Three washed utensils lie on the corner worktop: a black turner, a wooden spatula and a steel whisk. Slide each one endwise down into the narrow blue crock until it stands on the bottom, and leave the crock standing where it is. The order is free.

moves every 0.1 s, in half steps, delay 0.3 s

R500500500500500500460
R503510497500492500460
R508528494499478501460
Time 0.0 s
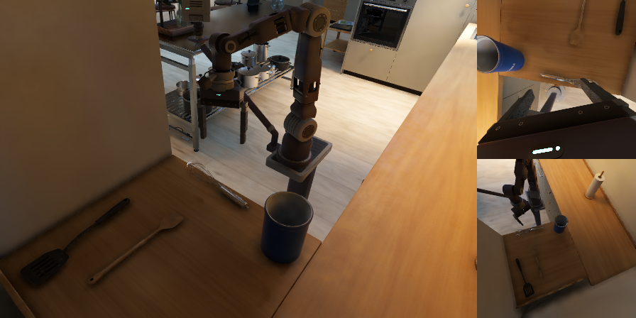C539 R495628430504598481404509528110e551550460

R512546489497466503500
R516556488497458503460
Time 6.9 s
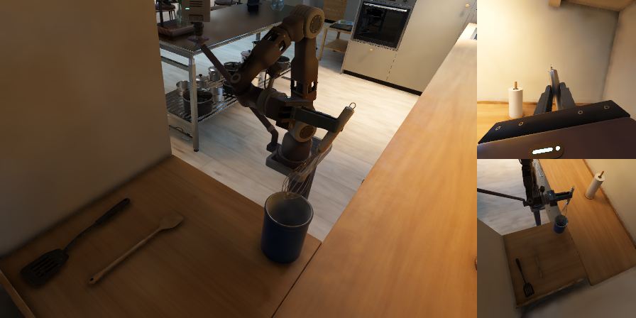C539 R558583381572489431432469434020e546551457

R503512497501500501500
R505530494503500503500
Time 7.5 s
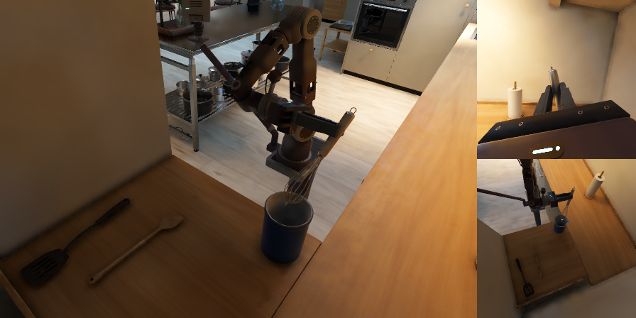C539 R559585381572489431432469434020e544551456

R499574489510502507500
R499574489509502508500
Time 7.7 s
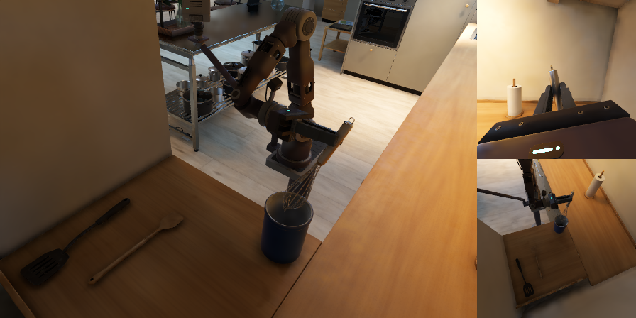C539 R559592380571490430431470434020e540552454

R499574489509502508500
R499572489509502508500
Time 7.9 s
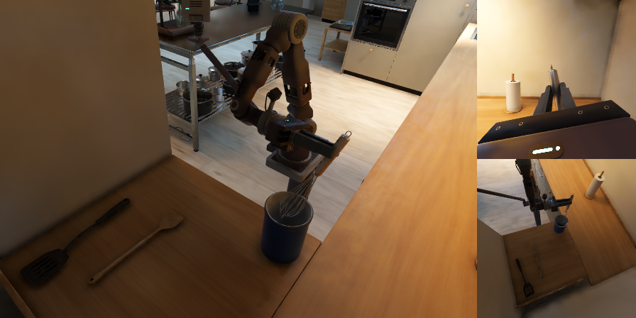C539 R559598379570492429431470434020e534554452

R501568490510502507500
R500558492509500505500
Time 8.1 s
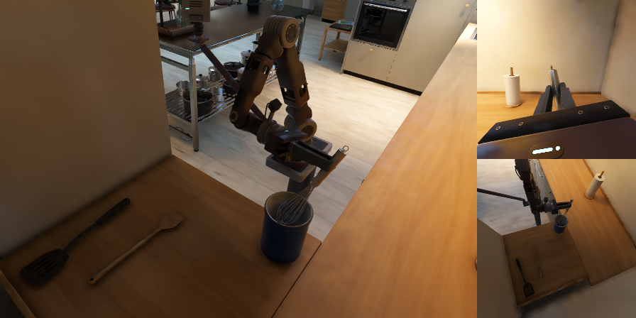C539 R559608377570497429431471434020e529556449

R501548493506500505500
R500538494504500504500
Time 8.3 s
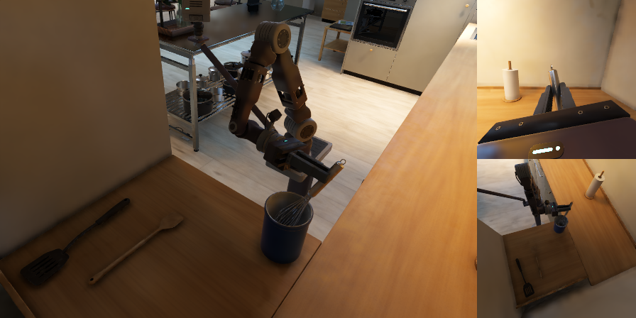C539 R559614376570500428431471433020e524559445

R500530497504502504500
R500524497
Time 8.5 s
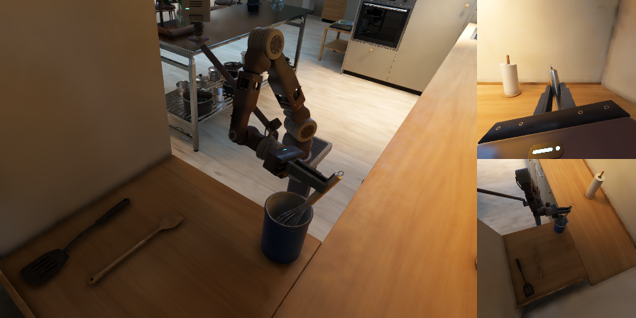C539 R559622375569504428432472433020e520562442

R500516497501500501500
hold
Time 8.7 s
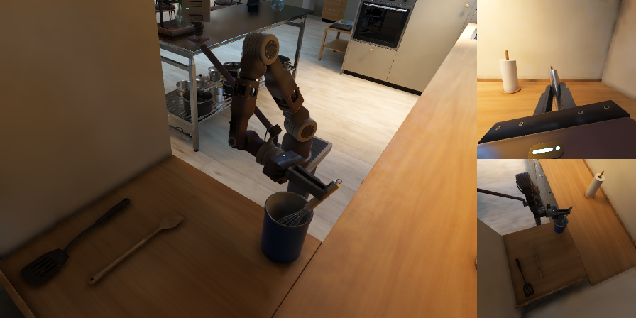C539 R559627374569506428432472432020e517564440

hold
R501500499500500500520
